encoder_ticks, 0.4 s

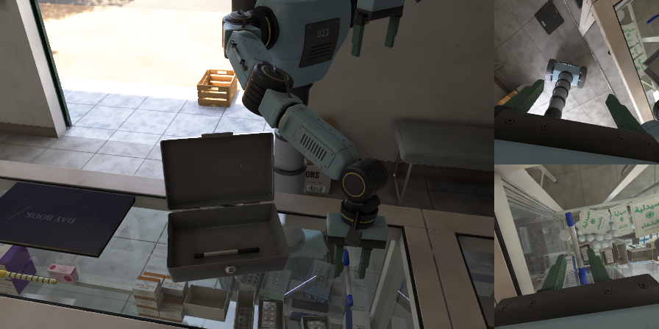R joints 85 27 -108 36 -85 68 51, 638 -380 1013, 14 -12 -98, -66 -75 0, 38. L joints 122 2 -86 83 -59 98 -96, 351 -67 1344, 0 0 -100, 0 -100 0, 110. Torso joints 424. Camera 977 -870 1660, -68 47 -57, 57 82 0
3016,2359,822,2454,1083,2819,2632,38,3432,2072,1067,2988,1377,3165,955,110,424

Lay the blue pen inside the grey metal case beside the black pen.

3002,2349,825,2432,1085,2810,2621,38,3432,2071,1067,2985,1377,3166,953,110,424
